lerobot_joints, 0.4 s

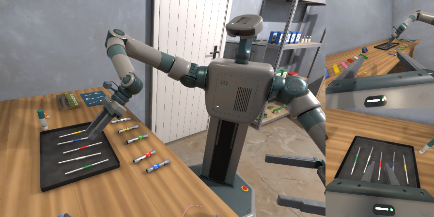R joints -36 119 28 128 -126 71 104, 599 -492 67, 58 -41 -71, -58 -81 0, 36. L joints 44 38 -19 98 119 -66 135, 643 147 151, 15 -99 -7, -99 -15 5, 128. Torso joints 549. Camera 1106 14 509, -84 -33 -43, -39 92 4
{"right_j1.pos": -35.8, "right_j2.pos": 118.8, "right_j3.pos": 27.8, "right_j4.pos": 127.5, "right_j5.pos": -126.1, "right_j6.pos": 71.3, "right_j7.pos": 104.1, "right_grip.pos": 28, "left_j1.pos": 44.3, "left_j2.pos": 38.3, "left_j3.pos": -19.1, "left_j4.pos": 97.7, "left_j5.pos": 118.7, "left_j6.pos": -66.2, "left_j7.pos": 135.1, "left_grip.pos": 100, "t1.pos": 548.8}

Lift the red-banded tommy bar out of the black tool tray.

{"right_j1.pos": -36.7, "right_j2.pos": 118.6, "right_j3.pos": 27.6, "right_j4.pos": 126.9, "right_j5.pos": -127.0, "right_j6.pos": 70.7, "right_j7.pos": 104.2, "right_grip.pos": 28, "left_j1.pos": 44.4, "left_j2.pos": 38.3, "left_j3.pos": -19.2, "left_j4.pos": 97.7, "left_j5.pos": 118.7, "left_j6.pos": -66.2, "left_j7.pos": 135.1, "left_grip.pos": 100, "t1.pos": 548.7}
